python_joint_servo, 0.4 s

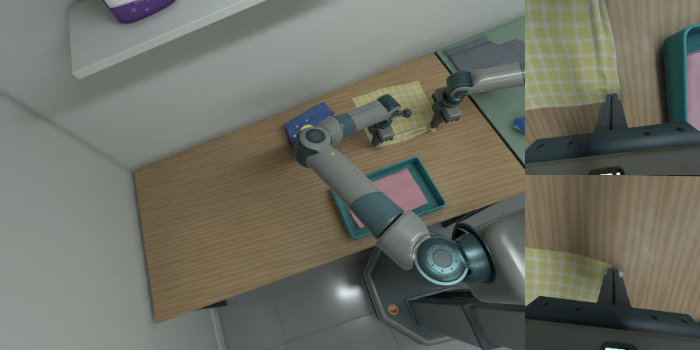R joints 80 31 -100 100 -102 77 -15, 589 -137 20, 0 0 -100, -100 6 0, 2. L joints 86 27 -109 99 83 -71 -17, 588 113 24, 0 0 -100, -100 1 0, 2. Torso joints 721. Base. Camera 74 494 1207, 40 9 -91, -24 -95 -20
right.servo_j([1.398, 0.547, -1.743, 1.751, -1.778, 1.342, -0.266])
right.gripper.move(0.002)
left.servo_j([1.507, 0.475, -1.894, 1.733, 1.450, -1.233, -0.289])
left.gripper.move(0.002)
torso.move(0.721)
base.move(0.000, 0.000, 0.000)

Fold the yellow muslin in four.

right.servo_j([1.483, 0.564, -1.716, 1.811, -1.701, 1.403, -0.272])
right.gripper.move(0.000)
left.servo_j([1.610, 0.513, -1.866, 1.816, 1.533, -1.293, -0.263])
left.gripper.move(0.000)
torso.move(0.718)
